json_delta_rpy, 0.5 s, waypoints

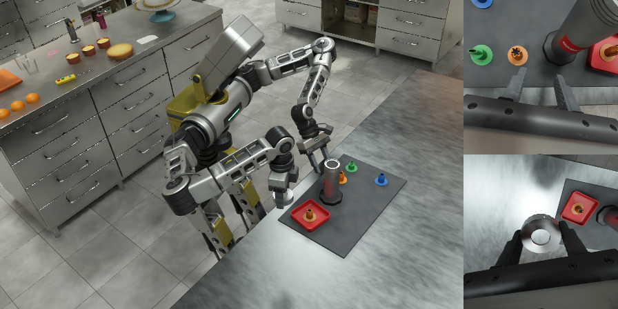R 409 -231 231, 0 0 -100, -21 98 0, 58. L 407 85 83, 46 -20 -87, -39 -92 1, 46. Base. Camera 825 -1008 1157, -45 61 -65, 85 51 -12

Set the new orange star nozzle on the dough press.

{"right": {"position": {"x": 0.0, "y": -0.1, "z": -0.2}, "rotation": {"roll": -0.1, "pitch": 0.0, "yaw": 0.0}, "grip": 0.44}, "left": {"position": {"x": 31.2, "y": 47.6, "z": -0.7}, "rotation": {"roll": 0.3, "pitch": -0.3, "yaw": -7.3}}, "base": {"forward": -0.1, "left": 0.0, "turn_left": 0.0}}
